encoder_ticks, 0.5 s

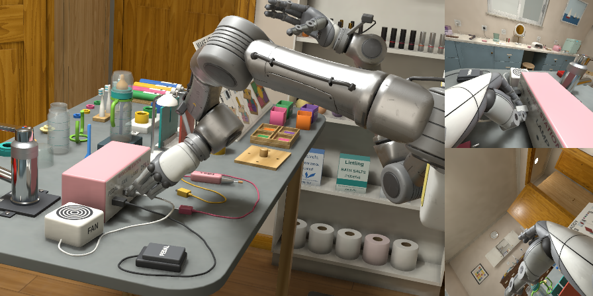R joints 20 27 39 120 -114 53 -125, 573 -365 385, 65 76 8, 70 -63 34, 104, tips 9 -10 133, 25 112 135, 7 113 135, -11 113 131. L joints 101 15 -115 68 -108 89 11, 715 70 48, 69 11 -71, 15 -99 -1, 3, tips 16 -37 133, 17 -64 135, 7 -48 68, -11 -47 60. Torso joints 673. Camera -19 1338 652, 37 -87 -32, -91 -41 7
2271,2356,2494,3412,748,2655,622,104,9,-10,133,25,112,135,7,113,135,-11,113,131,3203,2215,735,2825,824,3066,2169,3,16,-37,133,17,-64,135,7,-48,68,-11,-47,60,673

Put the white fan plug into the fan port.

2270,2357,2496,3416,750,2656,624,104,9,-10,133,25,112,135,7,113,135,-11,113,131,3213,2220,738,2849,825,3075,2186,6,16,-35,133,17,-65,135,7,-48,68,-11,-46,60,673
